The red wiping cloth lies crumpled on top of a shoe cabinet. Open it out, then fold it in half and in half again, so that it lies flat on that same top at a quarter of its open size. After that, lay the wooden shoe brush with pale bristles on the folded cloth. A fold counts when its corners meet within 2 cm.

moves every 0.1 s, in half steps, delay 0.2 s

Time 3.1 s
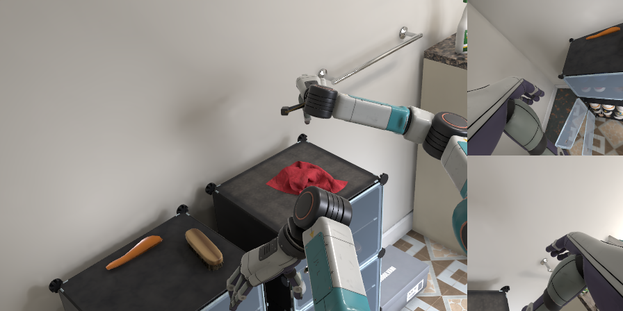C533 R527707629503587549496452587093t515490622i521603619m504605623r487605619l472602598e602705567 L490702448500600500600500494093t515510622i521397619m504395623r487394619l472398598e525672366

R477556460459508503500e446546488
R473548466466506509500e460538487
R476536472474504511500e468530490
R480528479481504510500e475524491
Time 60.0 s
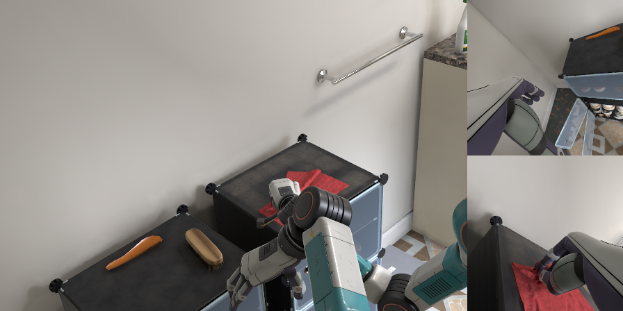C533 R501756585492581558488442580000t515548619i523557622m503553623r487548620l472550606e571777506 L490702448500600500600500494093t515510622i521397619m504395623r487394619l472398598e525672366

R500500500t500480503i499510501m501514500r499522501l500518502
Rt501477503i499512501r500514499
Rt501482502i499512501m501511500r501507499l501506500
Rt500493501i499505501m500505500r501503499l501505500
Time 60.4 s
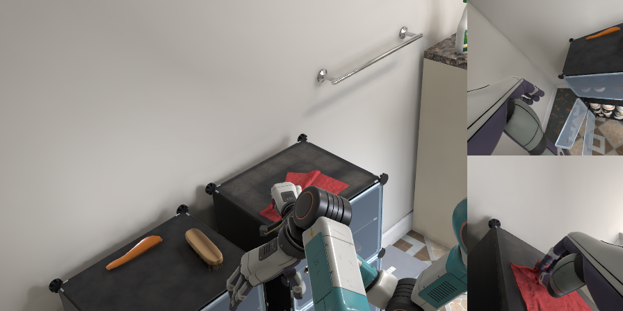C533 R501756584491579561488439578010t515537621i522562622m503562623r487564621l472564608e572778505 L490702448500600500600500494093t515510622i521397619m504395623r487394619l472398598e525672366

Rt500499500i499501500l500504500
R502496499i500499500
R502480495
R502462487l500501500
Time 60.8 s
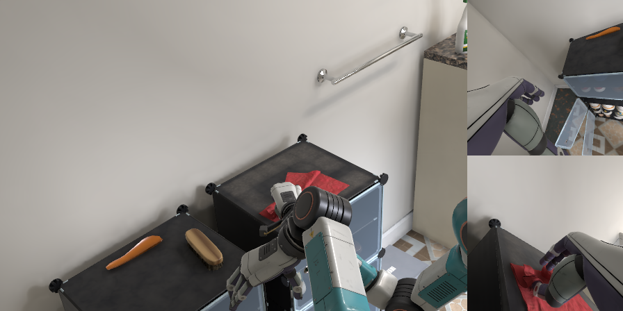C533 R501756584491579560488439578029t515525622i521570623m504569623r488569620l472571608e572778505 L490702448500600500600500494093t515510622i521397619m504395623r487394619l472398598e525672366

R503454485500502500500l500501500
R503454494497500499500
R511474530487494496500
R522492568476488492500
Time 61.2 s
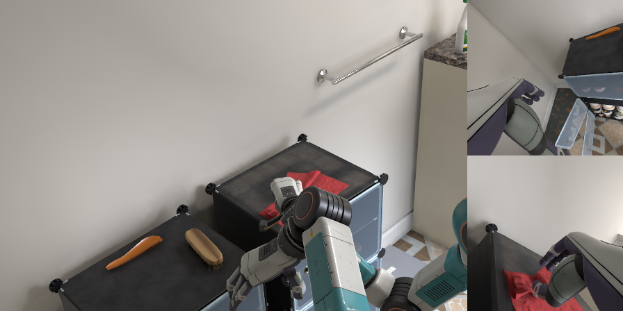C533 R501748582491579560488439578028t515526622i521569623m504569623r488569620l472572608e568776506 L490702448500600500600500494093t515510622i521397619m504395623r487394619l472398598e525672366

R527502585468484490500e490466566
R527502585468484490500
R525500586468484490500
R525502586468484490500l500499500
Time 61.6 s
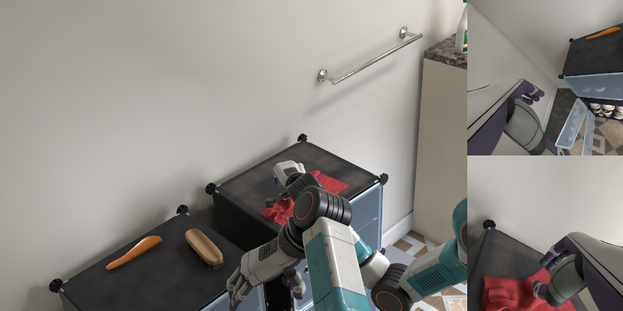C533 R506747596491590543477456587028t515526622i521569623m504569623r488569620l472572608e565768518 L490702448500600500600500494093t515510622i521397619m504395623r487394619l472398598e525672366

R525502586469484492500
R524502585469484492500l501500500
R524502585469484489500
R524502580472486490500
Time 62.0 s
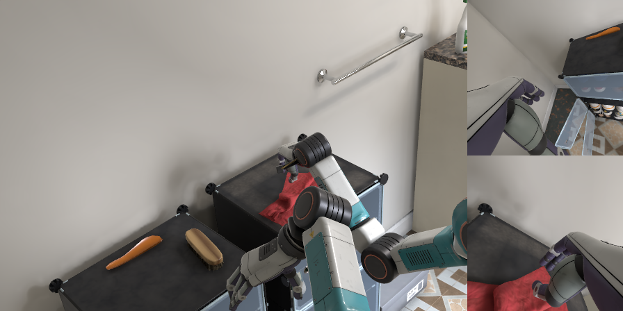C533 R511749614495598518463481591028t515526622i521569623m504569623r488569620l472571608e563754534 L490702448500600500600500494093t515510622i521397619m504395623r487394619l472398598e525672366

R515502551482492496500
R506500515l499501500
hold
Rl500499500
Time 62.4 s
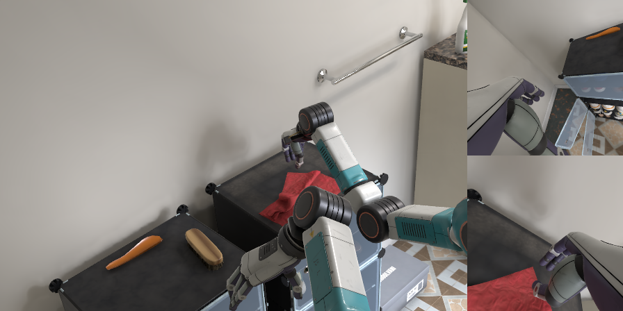C533 R515749626499600500455500589028t515526622i521569623m504569623r488569620l473572608e563742544 L490702448500600500600500494093t515510622i521397619m504395623r487394619l472398598e525672366

R500500500502500499500l500499500
R500510500502498499500
R499520498500494500500
R498524496500494500500
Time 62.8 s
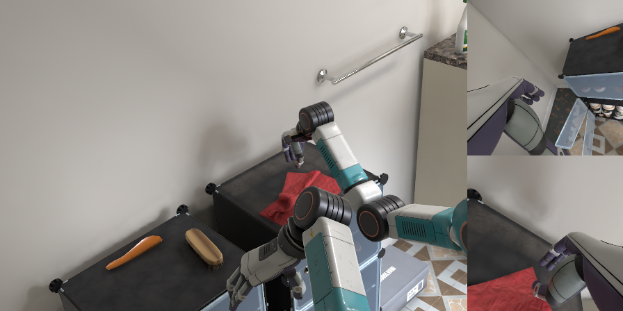C533 R515750626499600501455499589028t515526622i521569623m504569623r488569620l472571608e563743544 L490702448500600500600500494093t515510622i521397619m504395623r487394619l472398598e525672366

R500524496502494499500
R500522496502494499500
R498522496500494500500
R498524496500494500500
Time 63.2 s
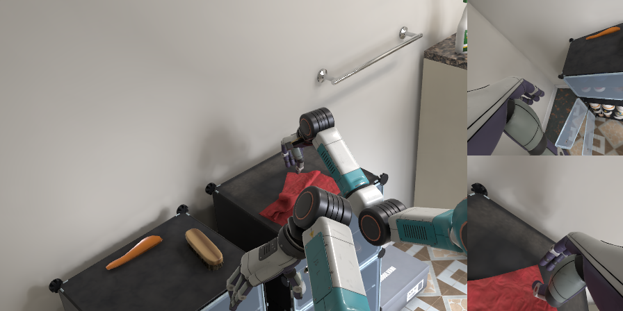C533 R515755626500600502451498587028t515526622i521569623m504569623r488569620l472571608e565746542 L490702448500600500600500494093t515510622i521397619m504395623r487394619l472398598e525672366

R498522496500494500500
R499512498
hold
hold
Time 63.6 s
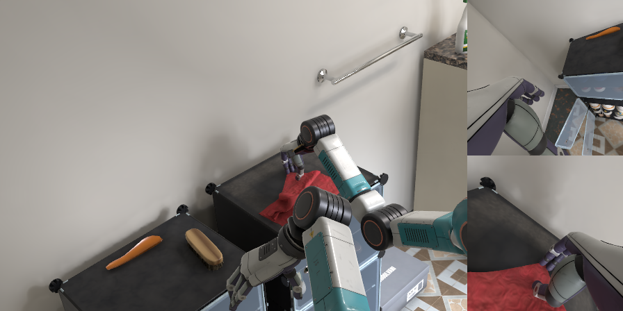C533 R514760625500600502447498585028t515526622i521569623m504569623r488569620l472571608e566748542 L490702448500600500600500494093t515510622i521397619m504395623r487394619l472398598e525672366

hold
R500502500
R500504500
hold
Rt500503500i500497500m500496500r500496500l500498500
R500506500t500504500i500495500m500494500r500494500l500497500
Ri500495500l500497500
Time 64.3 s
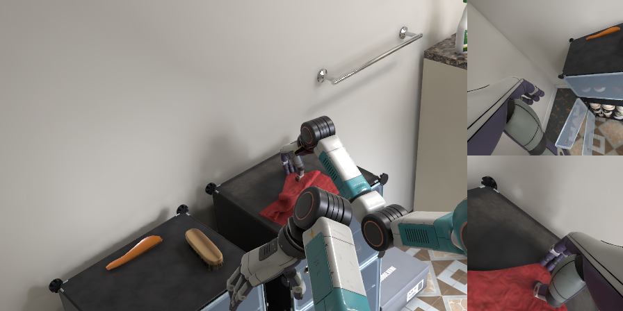C533 R514760625500600502447498585027t515526622i521568623m504569623r488569620l472571608e566748542 L490702448500600500600500494093t515510622i521397619m504395623r487394619l472398598e525672366

Rt500504501i500496500l500497500
Rl500496500
Rt501504499i500496499m500497499r500497500l500494500
R500508500t502514495i500491498m501494498r500493500l500492500
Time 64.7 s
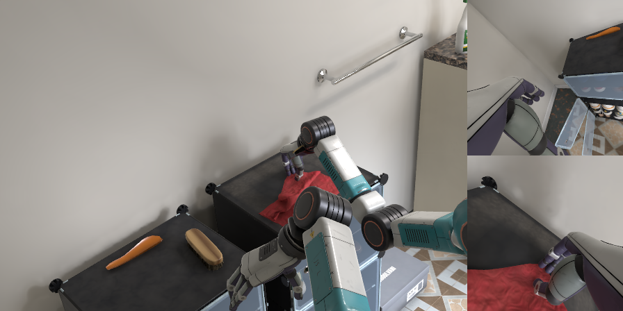C533 R514760625500600502447498585018t515530622i521563623m504564623r488564620l472567608e566748542 L490702448500600500600500494093t515510622i521397619m504395623r487394619l472398598e525672366

Rt502518493i499490497m501493498r500493500l500493500
Rt502518493i499490497m500494498
Ri499493498m500496499
R502502499500498500500t501512494i500492497r500499500l501499500
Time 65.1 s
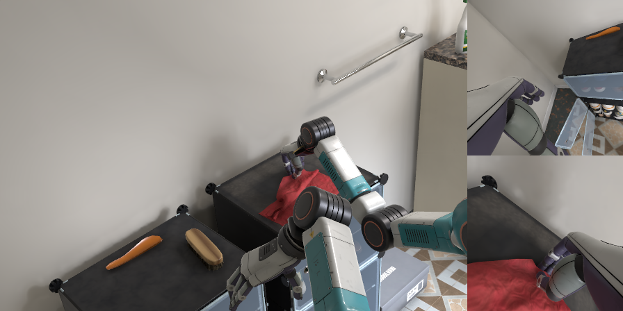C533 R514761625500600502447498585000t516541618i520556621m504557621r488557620l472558608e566748541 L490702448500600500600500494093t515510622i521397619m504395623r487394619l472398598e525672366

R502504499t502514494i500490497m500495499r500498500l501498500
R500506500500500500500i500489496r500497500l500497499
Rm500495499
Rt502516493i499487496m501494499r500497500l500497500
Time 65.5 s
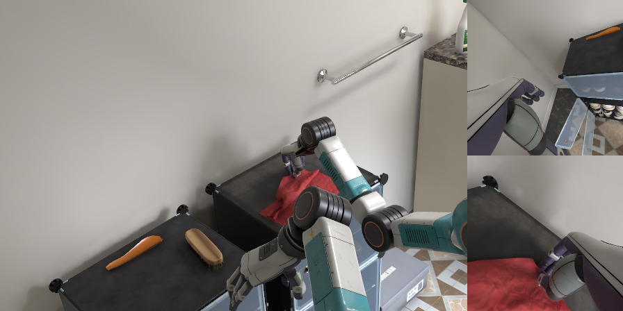C533 R514761625499600502446498584000t516542619i521557622m504555621r488554620l473556607e566749541 L490702448500600500600500494093t515510622i521397619m504395623r487394619l472398598e525672366

hold
hold
Rm500494498r500498500l500499500
hold
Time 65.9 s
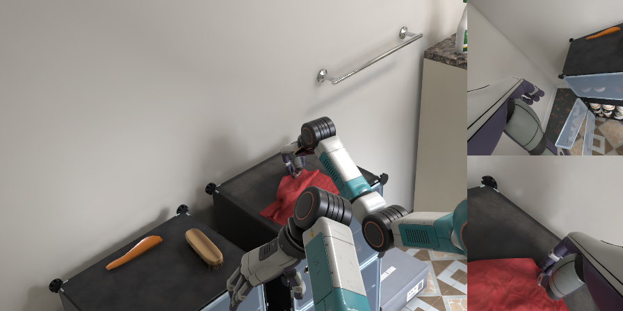C533 R514760625499600503446497584000t516542619i520556621m505554622r488551620l472553607e566749541 L490702448500600500600500494093t515510622i521397619m504395623r487394619l472398598e525672366

hold
Rt502517492i500487495
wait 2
R500498500i500486495
R501496497
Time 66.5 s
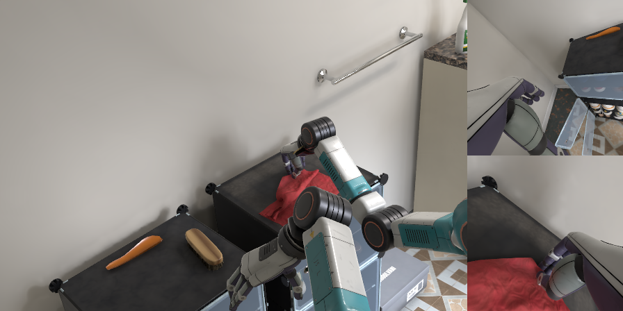C533 R514760625499600503446497584000t516542619i520557622m504554622r488550620l472553607e566749541 L490702448500600500600500494093t515510622i521397619m504395623r487394619l472398598e525672366

R503490496
R506480495
R508472494
R508472494
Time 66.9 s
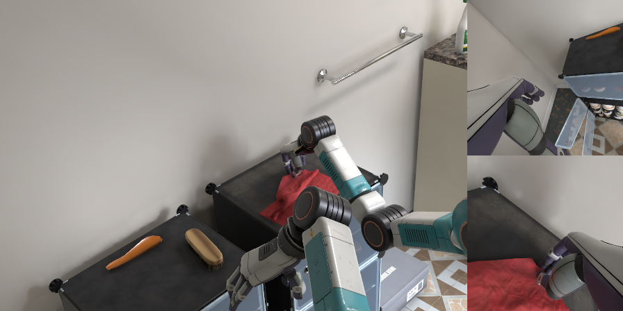C533 R515758625500600502446498584000t517542619i522557622m504555623r488550620l472553607e566748542 L490702448500600500600500494093t515510622i521397619m504395623r487394619l472398598e525672366

R504482495
hold
hold
hold
